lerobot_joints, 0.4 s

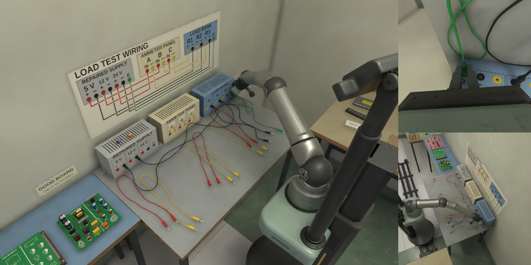R joints 28 62 -9 58 22 28 -51, 728 -419 859, 50 -24 -83, 0 96 -28, 10. Torso joints 492. Base. Camera -112 799 1868, 51 -54 -67, -73 -68 -1
{"j1.pos": 28.1, "j2.pos": 61.9, "j3.pos": -9.1, "j4.pos": 58.0, "j5.pos": 22.4, "j6.pos": 28.4, "j7.pos": -51.1, "grip.pos": 9, "t1.pos": 492.0, "forward.pos": 0.0, "left.pos": 0.0, "turn_left.pos": 0.0}

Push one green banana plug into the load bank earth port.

{"j1.pos": 28.0, "j2.pos": 62.3, "j3.pos": -9.2, "j4.pos": 57.3, "j5.pos": 22.4, "j6.pos": 28.5, "j7.pos": -50.8, "grip.pos": 0, "t1.pos": 492.0, "forward.pos": 0.0, "left.pos": 0.1, "turn_left.pos": 0.0}
